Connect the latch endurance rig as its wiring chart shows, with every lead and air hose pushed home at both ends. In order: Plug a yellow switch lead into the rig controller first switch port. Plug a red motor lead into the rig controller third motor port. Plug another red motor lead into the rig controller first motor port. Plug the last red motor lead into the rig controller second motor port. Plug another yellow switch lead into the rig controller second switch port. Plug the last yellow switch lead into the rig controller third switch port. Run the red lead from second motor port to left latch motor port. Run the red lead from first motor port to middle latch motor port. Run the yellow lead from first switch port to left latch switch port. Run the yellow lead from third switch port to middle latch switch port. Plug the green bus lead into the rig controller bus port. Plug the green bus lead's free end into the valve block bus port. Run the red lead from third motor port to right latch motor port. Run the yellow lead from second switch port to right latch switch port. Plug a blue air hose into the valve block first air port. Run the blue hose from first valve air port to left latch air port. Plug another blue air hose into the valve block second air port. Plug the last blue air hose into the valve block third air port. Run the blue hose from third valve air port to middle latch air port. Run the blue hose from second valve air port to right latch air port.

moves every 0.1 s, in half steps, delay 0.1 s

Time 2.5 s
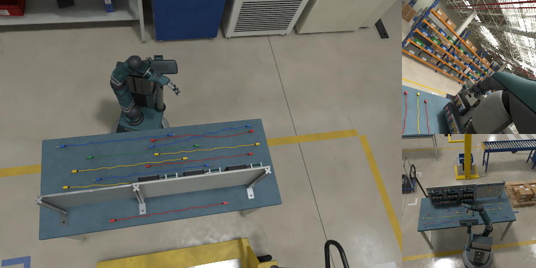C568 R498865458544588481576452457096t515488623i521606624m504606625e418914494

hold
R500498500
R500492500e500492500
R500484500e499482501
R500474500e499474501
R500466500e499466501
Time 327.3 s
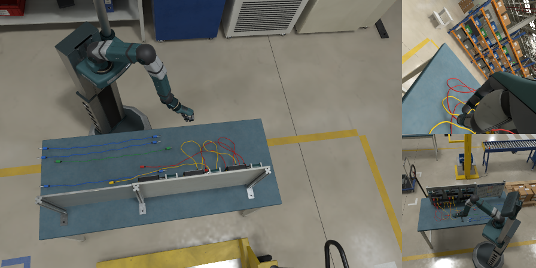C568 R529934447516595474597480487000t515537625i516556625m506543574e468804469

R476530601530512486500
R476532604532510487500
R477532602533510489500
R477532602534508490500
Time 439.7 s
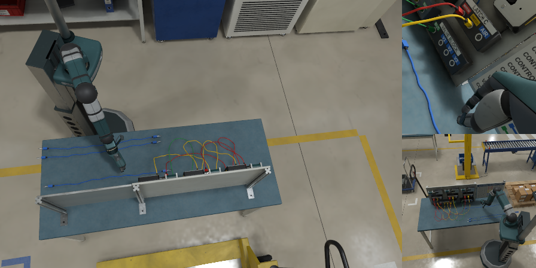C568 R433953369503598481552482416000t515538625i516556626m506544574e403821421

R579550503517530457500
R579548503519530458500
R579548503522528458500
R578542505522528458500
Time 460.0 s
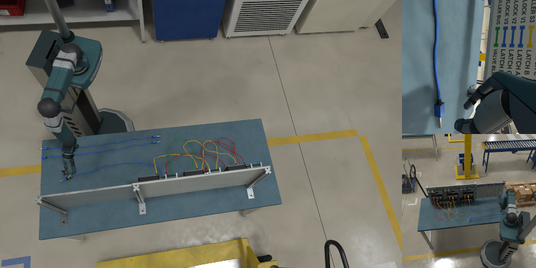C568 R346965357443569456561500420010t515529625i516565625m506543575e357838409

R500540500
R500546500
R500542497
R501534499
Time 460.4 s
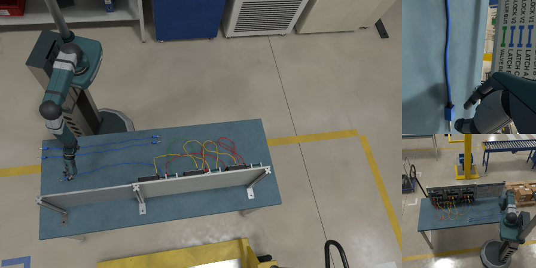C568 R345972356443570457560500420010t515529625i516565625m506543575e357845409

R501526501
R501514501
hold
hold
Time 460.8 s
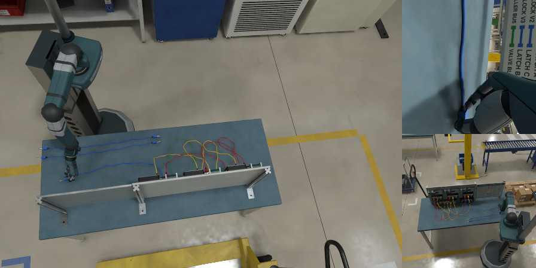C568 R345978356443569457560500420010t515529625i516565625m506543575e357850409

Rt500505500i500495500
hold
Rt500505500i500495500
Rt500505500i500495500
Rt500501499i500498499
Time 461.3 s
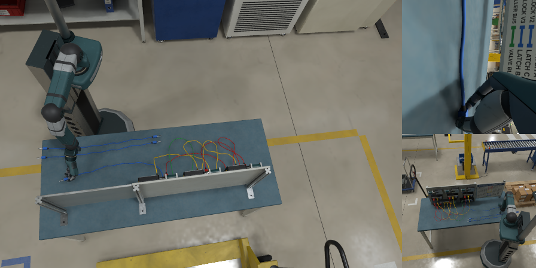C568 R346978356443570457560500420004t515533625i516561626m506543575e357850409

Rt501511496i502489496m500500498
Rt503522491i504479491m500500497
Rt503528488i505474488m500500497
Rm500500497
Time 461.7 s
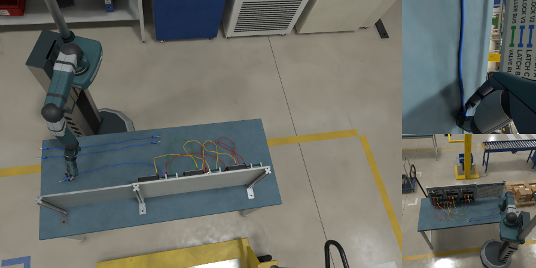C568 R346978356443570457560500420001t515535624i516559625m506544573e357850409

Rm500500497
Rt504526489m500500497
Rm500500497
R500490500
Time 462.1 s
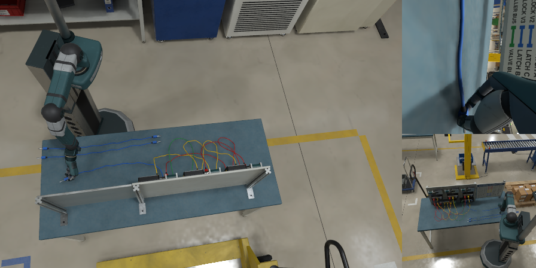C568 R346978356443570457560500420001t514535624i516558625m506544569e357850409

R500470500m500500497
R500452500
R500446500m500500497
R500456500
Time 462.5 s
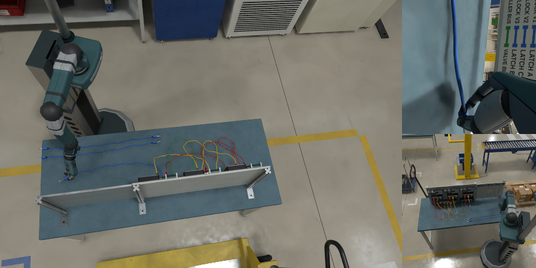C568 R346972356443570456560500420001t514535624i516558625m506544566e357845409

R499478499m500501497
hold
hold
hold
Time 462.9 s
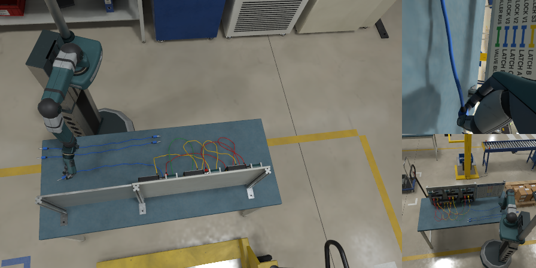C568 R346967356443570457560500420001t514535624i516558625m506545563e357839409

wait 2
R503496503
R515470511501496501500t506532485i506471485
R530440518501494501500t506533484i506470484
R541418527503492500500t506534483i506469483
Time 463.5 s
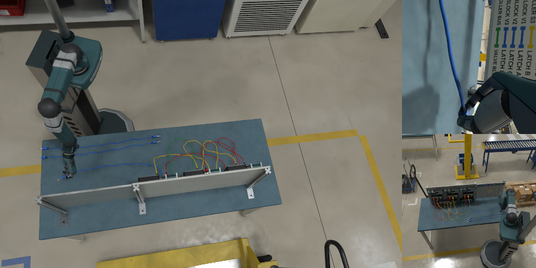C568 R347964357443570456561501421001t514535624i516558625m506545563e358837409

R547408530503490500500
R548404532504488502500i506468483
R550404530504488502500
R551404529506488500500
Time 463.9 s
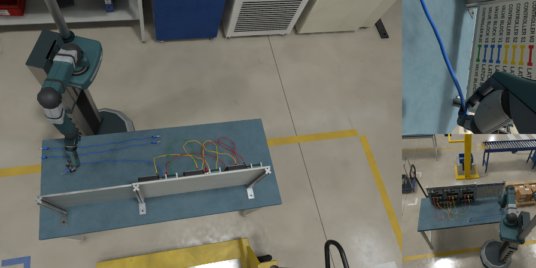C568 R356946363446570454567502426001t514536624i517558625m506545563e364817413

R553406531507486502500
R558410534507486502500
R564416537508484500500
R573426538510480502500
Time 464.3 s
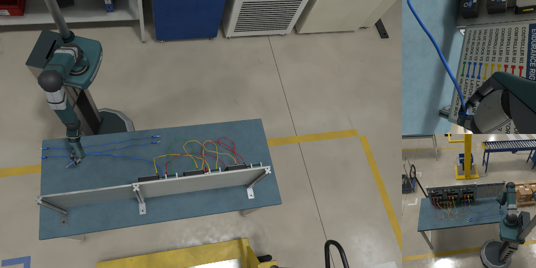C568 R368926370450572451574506433001t514536624i516558625m506545563e370796424

R583438543510478502500
R591452546507476502500
R596460548507474502500
R597466544506472503500
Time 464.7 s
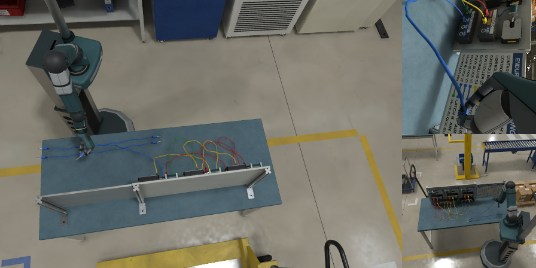C568 R384912378457574448583511445001t514536624i516558625m506545563e378782438

R597470541504472502500t507533484
R602472540503472500500
R606474538503472500500
R609478539501470501500
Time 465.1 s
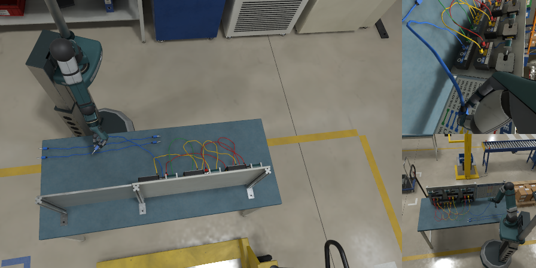C568 R404906387466574443592513463001t515536624i516558625m506545563e385776449

R612482539501470501500
R613484537501472501500
R615486536500472500500
R615490533499474499500
